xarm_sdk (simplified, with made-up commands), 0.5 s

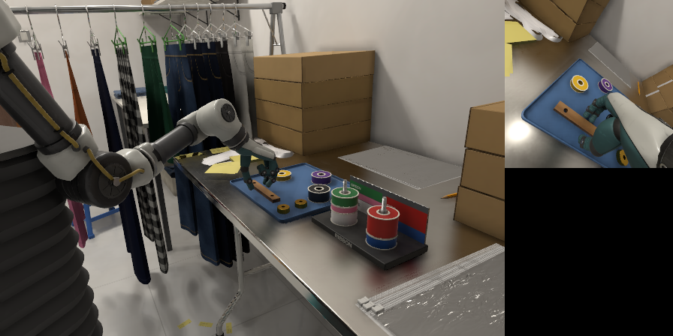R 560 -288 34, 0 0 -100, 83 -55 0, 31, tips 15 24 124, 24 71 126, 6 70 126, -10 40 66, -21 39 60. Base. Camera -191 -707 384, 81 47 -34, 48 -87 -6
arm.set_servo_cartesian([559.7, -288.3, 34.1, 180.0, 0.0, 56.4])
arm.set_gripper_position(278)
arm.move_thumb(14.8, 24.3, 124.4)
arm.move_index(23.9, 71.2, 126.1)
arm.move_middle(6.1, 70.2, 125.8)
arm.move_ring(-9.7, 40.0, 66.2)
arm.move_little(-21.5, 39.3, 59.6)
base.move(0.0, 0.0, 0.0)

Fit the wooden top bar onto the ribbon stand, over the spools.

arm.set_servo_cartesian([562.8, -290.5, 34.8, 180.0, 0.0, 56.4])
arm.set_gripper_position(270)
arm.move_thumb(14.8, 24.2, 124.4)
arm.move_index(23.8, 69.8, 125.7)
arm.move_middle(6.1, 69.2, 125.8)
arm.move_ring(-9.8, 40.0, 66.7)
arm.move_little(-20.5, 39.4, 59.6)
